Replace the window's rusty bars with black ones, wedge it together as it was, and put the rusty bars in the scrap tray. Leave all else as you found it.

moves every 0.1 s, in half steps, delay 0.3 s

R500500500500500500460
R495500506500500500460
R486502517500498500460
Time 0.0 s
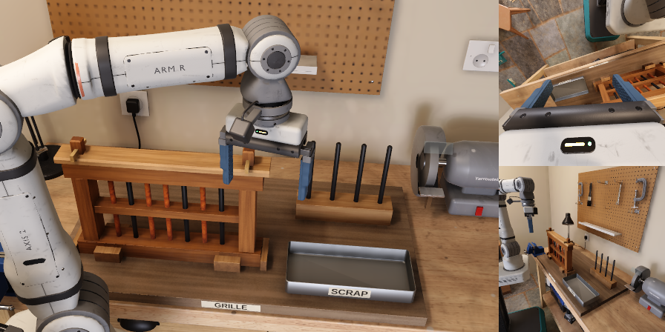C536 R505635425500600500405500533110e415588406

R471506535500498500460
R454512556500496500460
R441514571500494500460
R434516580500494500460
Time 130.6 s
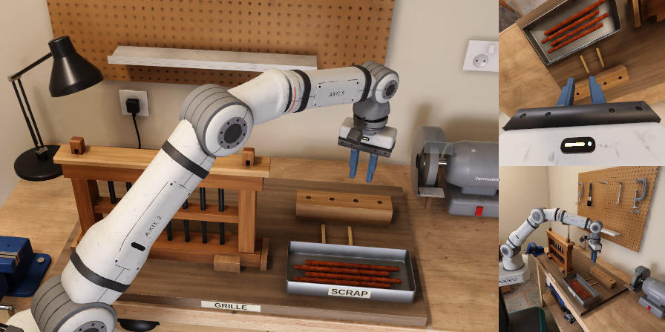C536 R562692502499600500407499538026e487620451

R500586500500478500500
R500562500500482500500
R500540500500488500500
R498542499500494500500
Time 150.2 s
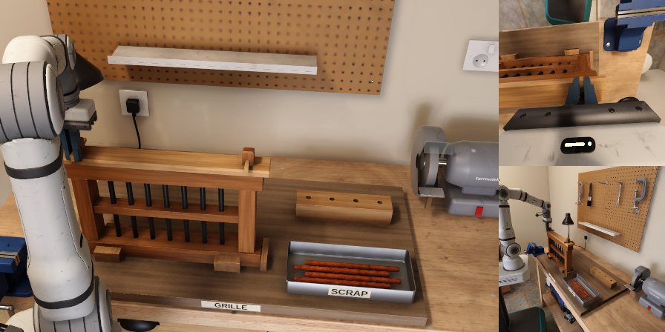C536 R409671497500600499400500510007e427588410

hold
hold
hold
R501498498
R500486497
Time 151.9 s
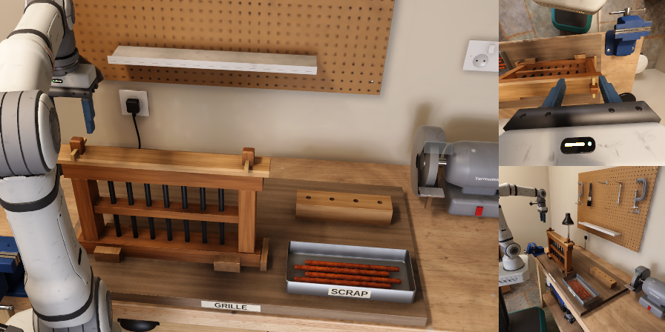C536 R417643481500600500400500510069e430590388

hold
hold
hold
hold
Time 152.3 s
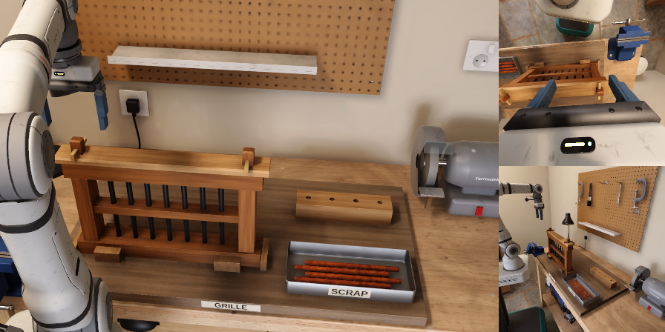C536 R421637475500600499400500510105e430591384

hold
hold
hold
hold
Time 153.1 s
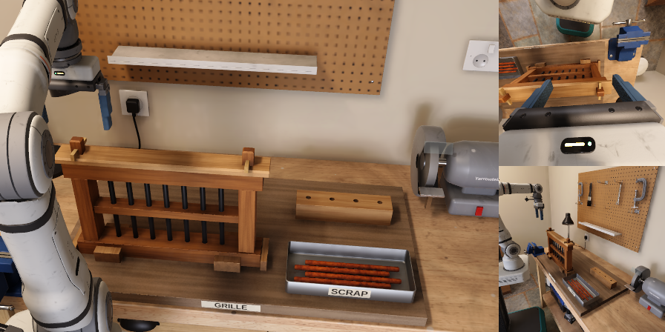C536 R421637475500600499400501510109e430591384

done
